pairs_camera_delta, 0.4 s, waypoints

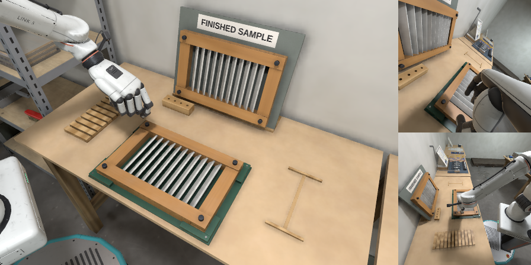R -223 -68 908, 1 70 72, 91 30 -30, 36, tips 19 27 165, 22 107 167, 9 62 105, -14 57 94, -30 55 85. Base. Camera 736, 0 -70 -71

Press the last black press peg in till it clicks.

position x=-24 y=-7 z=-47 rotation rx=-0.6 ry=-0.3 rz=+0.2 grip=-1 thumb thumb_x=+2 thumb_y=-1 thumb_z=+1 index index_x=+0 index_y=+0 index_z=+0 middle middle_x=+0 middle_y=+0 middle_z=+0 ring ring_x=+0 ring_y=+0 ring_z=+0 little little_x=+0 little_y=+0 little_z=+0 | base forward=+0 left=+0 turn_left=+0.0
